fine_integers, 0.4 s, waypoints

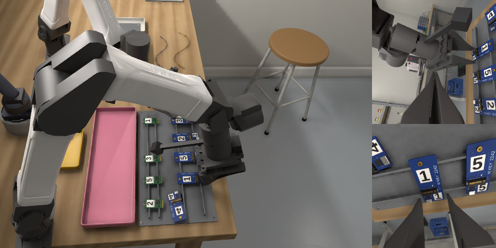R 436 -239 822, 25 -3 -97, 9 100 -1, 39. L 372 -134 929, 60 -80 -7, -10 1 -100, 1. Camera 271 -613 1466, 18 63 -76, 98 -18 8
43621,-23877,82196,1239,28816,-332,3873,37157,-13358,92941,-7129,19238,-18377,111

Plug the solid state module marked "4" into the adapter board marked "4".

43353,-24235,86196,-87,28673,-258,3173,37158,-13361,92940,-7056,19275,-18430,0
